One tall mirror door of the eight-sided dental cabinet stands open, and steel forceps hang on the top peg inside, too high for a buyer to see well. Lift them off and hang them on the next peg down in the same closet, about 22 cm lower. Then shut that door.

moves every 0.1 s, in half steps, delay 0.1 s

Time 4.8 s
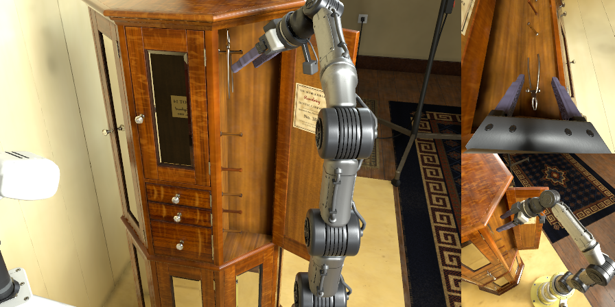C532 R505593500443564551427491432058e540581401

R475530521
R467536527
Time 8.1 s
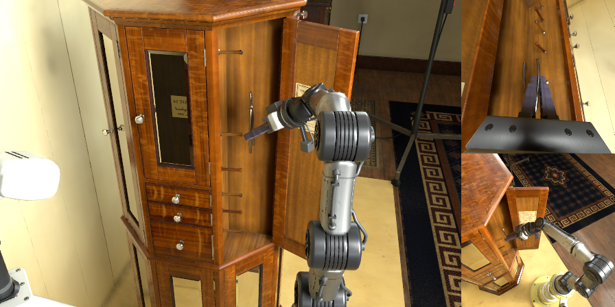C532 R508644506443564551428490432006e540584403

R472552506
R462532509
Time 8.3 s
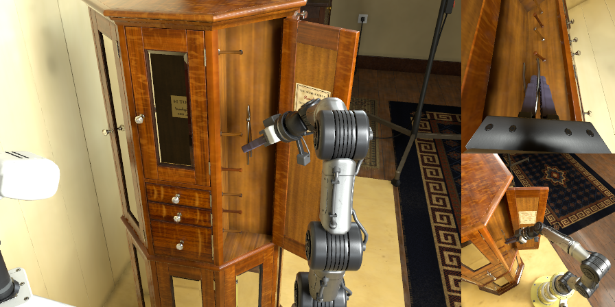C532 R505653507443564551427491432006e540585407

R456518510
R456512510
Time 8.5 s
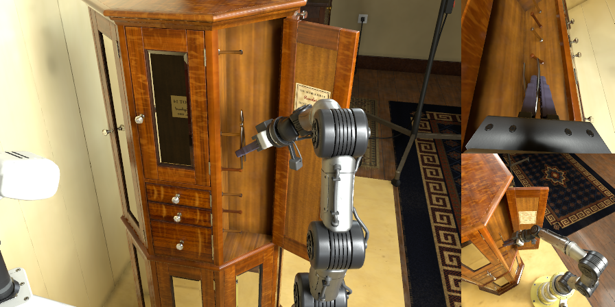C532 R500655508443564551427491432006e540585409

R464514508
R478516505
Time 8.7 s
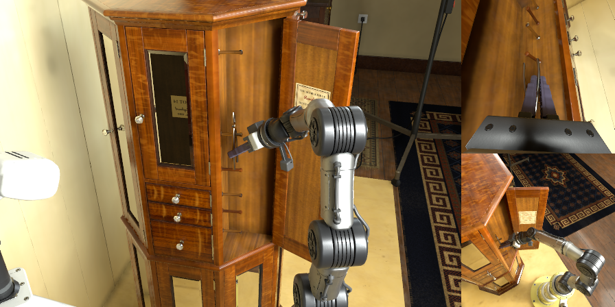C532 R497657509443564551427491432006e539585410

R492516502
R497510499
